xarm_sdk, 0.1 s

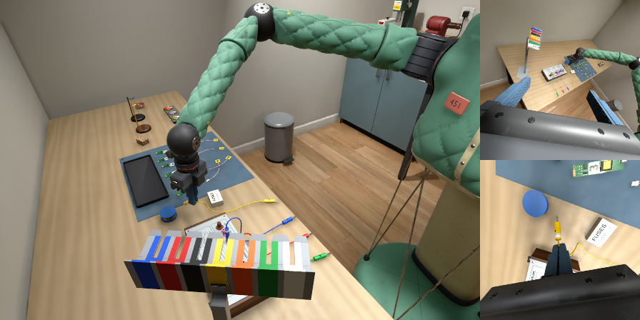R 885 -196 861, 4 3 -100, -74 -67 -5, 1. L 491 374 1367, 63 -56 -54, -54 -81 22, 110. Camera 905 469 1453, -21 -79 -58, -95 30 -6
right.set_servo_cartesian([884.7, -196.5, 861.0, -177.3, -0.4, -48.2])
right.set_gripper_position(7)
left.set_servo_cartesian([490.8, 373.7, 1367.1, 157.4, -54.3, -14.9])
left.set_gripper_position(850)

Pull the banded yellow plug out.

right.set_servo_cartesian([881.0, -192.2, 838.5, -179.0, -4.6, -46.0])
right.set_gripper_position(0)
left.set_servo_cartesian([490.5, 373.8, 1367.3, 157.4, -54.4, -14.8])
